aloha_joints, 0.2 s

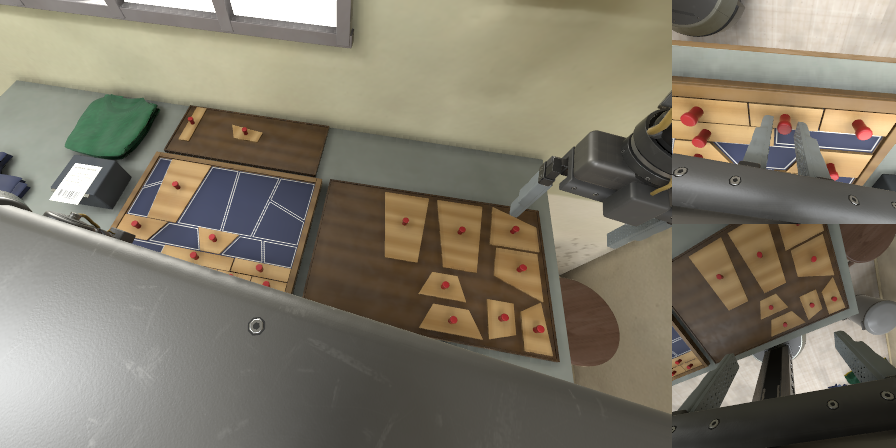R joints 132 32 -115 139 -62 22 -160, 370 -210 361, 0 0 -100, -8 -100 0, 110. L joints 37 95 -100 124 -17 -28 94, 216 514 45, 21 -1 -98, 6 100 0, 26. Torso joints 827. Base. Camera 111 19 703, 44 14 -89, 30 -96 0
[0.639, 1.654, -1.747, 2.167, -0.291, -0.489, 1.642, 0.23, 2.308, 0.556, -2.006, 2.431, -1.087, 0.387, -2.798, 1.00, 0.827, 0.000, 0.000, 0.000]

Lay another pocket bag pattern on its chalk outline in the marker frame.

[0.735, 1.730, -1.743, 2.241, -0.403, -0.479, 1.683, 0.23, 2.310, 0.558, -2.005, 2.433, -1.087, 0.389, -2.798, 1.00, 0.827, 0.000, 0.000, 0.000]
